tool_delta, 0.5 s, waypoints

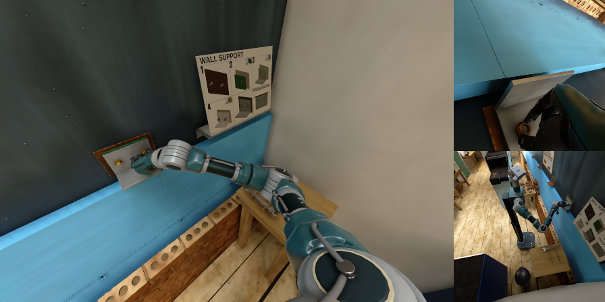R -305 387 435, -58 9 81, -58 65 -49, 6, tips 13 31 125, 16 59 126, 6 44 68, -10 41 60, -21 40 55. Base. Head -32 40. Camera 1540, 0 65 76, 100 0 0

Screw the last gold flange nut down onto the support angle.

R499500500499499623494t505524492i504480492m500501497r499502498l500501498 B500500500 E500500
